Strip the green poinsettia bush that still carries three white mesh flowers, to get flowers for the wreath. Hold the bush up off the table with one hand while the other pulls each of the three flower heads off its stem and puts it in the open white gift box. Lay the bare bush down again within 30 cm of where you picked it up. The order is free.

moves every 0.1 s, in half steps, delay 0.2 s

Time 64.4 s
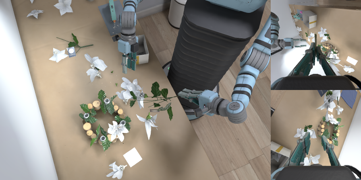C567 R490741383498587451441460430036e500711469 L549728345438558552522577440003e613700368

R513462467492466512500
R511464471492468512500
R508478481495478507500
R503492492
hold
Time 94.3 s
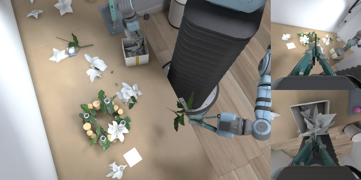C567 R503762442527596501495501600002e486677494 L555722316411537527508455589002e626693357

R503564499
R504558498
R504548498
R504540501502500501522
R503538502
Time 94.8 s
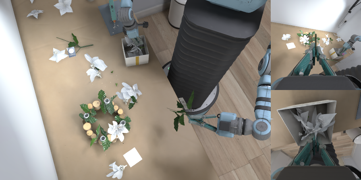C567 R503776442526596500495501600002e501698496 L556722316411537527508455589002e626693357

R495500497500500500505
R492474494
hold
hold
hold
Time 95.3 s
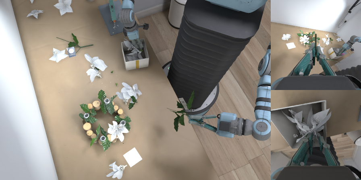C567 R502777442525597499496502600011e501699496 L555722316411538527508455589002e626693357

R502498501500500500512
hold
hold
hold
hold
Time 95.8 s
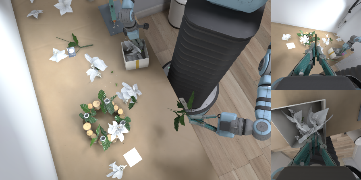C567 R503777442525597499496502600005e501699496 L556722316411537527508455589002e626693357

hold
hold
hold
R498494499
R496482499
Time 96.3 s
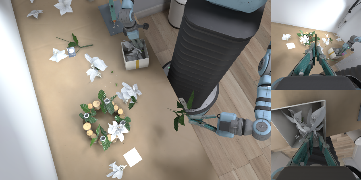C567 R502777442525597499496502600017e501699496 L555722316411537527508455589002e626693357

R493468500
R492460502
R494454501
R497452501
R499460502
